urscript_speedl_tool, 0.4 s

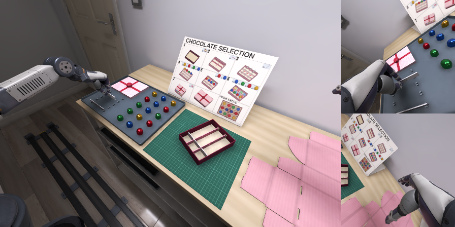R 420 211 245, 0 100 0, 27 0 96, 96, tips 15 -12 123, 21 106 124, 4 106 125, -13 107 122, -28 104 102. L -318 416 578, 6 99 10, -53 11 -84, 0, tips 15 -40 124, 16 -53 126, 7 -44 69, -10 -41 61, -22 -39 56. Base. Head 15 44. Camera 483, 0 70 72, 100 0 0

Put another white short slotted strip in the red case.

speedl(in_tool([0.000, 0.000, 0.000, 0.00, 0.00, 0.00]), a=5) # right
rq_move(0) # right
set_thumb([0.000, 0.000, 0.000]) # right
set_index([0.000, 0.000, 0.000]) # right
set_middle([0.000, 0.000, 0.000]) # right
set_ring([0.000, 0.000, 0.000]) # right
set_little([0.000, 0.000, 0.000]) # right
speedl(in_tool([0.232, -0.019, -0.014, 0.02, -0.02, 0.18]), a=5) # left
rq_move(255) # left
set_thumb([0.000, 0.000, 0.000]) # left
set_index([0.000, 0.000, 0.000]) # left
set_middle([0.000, 0.000, 0.000]) # left
set_ring([0.000, 0.000, 0.000]) # left
set_little([0.000, 0.000, 0.000]) # left
set_base([0.000, 0.000, 0.000])
set_head([0.00, 0.00])
